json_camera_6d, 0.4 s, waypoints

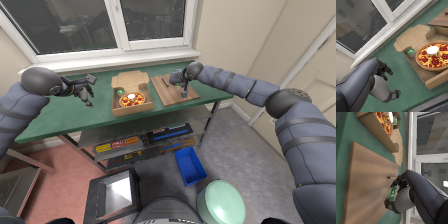R 63 -164 683, 26 11 96, -92 -28 28, 21, tips 15 22 124, 15 71 125, 6 44 66, -10 41 59, -22 41 54. L -351 -55 514, -5 57 82, 28 80 -53, 28, tips 15 -17 124, 15 -77 125, 6 -44 74, -10 -40 66, -21 -39 60. Base. Head 0 46. Camera 443, 0 -70 -72
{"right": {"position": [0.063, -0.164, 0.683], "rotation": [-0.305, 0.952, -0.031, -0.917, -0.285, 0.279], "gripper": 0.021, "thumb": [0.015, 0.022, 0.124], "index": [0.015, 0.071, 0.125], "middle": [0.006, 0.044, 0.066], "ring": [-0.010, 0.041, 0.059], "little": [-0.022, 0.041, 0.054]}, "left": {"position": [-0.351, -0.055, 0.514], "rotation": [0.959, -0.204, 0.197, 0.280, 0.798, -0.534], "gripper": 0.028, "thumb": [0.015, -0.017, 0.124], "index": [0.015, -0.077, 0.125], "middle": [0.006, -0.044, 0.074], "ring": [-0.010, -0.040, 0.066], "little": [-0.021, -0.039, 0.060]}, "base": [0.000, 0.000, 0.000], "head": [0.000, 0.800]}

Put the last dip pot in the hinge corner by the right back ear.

{"right": {"position": [-0.007, -0.187, 0.666], "rotation": [-0.306, 0.952, -0.024, -0.917, -0.288, 0.276], "gripper": 0.006, "thumb": [0.015, 0.026, 0.123], "index": [0.015, 0.066, 0.124], "middle": [0.006, 0.045, 0.066], "ring": [-0.010, 0.042, 0.058], "little": [-0.021, 0.041, 0.053]}, "left": {"position": [-0.351, -0.055, 0.514], "rotation": [0.959, -0.205, 0.197, 0.280, 0.798, -0.534], "gripper": 0.028, "thumb": [0.015, -0.017, 0.124], "index": [0.015, -0.076, 0.125], "middle": [0.006, -0.043, 0.074], "ring": [-0.010, -0.040, 0.065], "little": [-0.022, -0.039, 0.059]}, "base": [0.000, 0.000, -0.001], "head": [0.000, 0.800]}
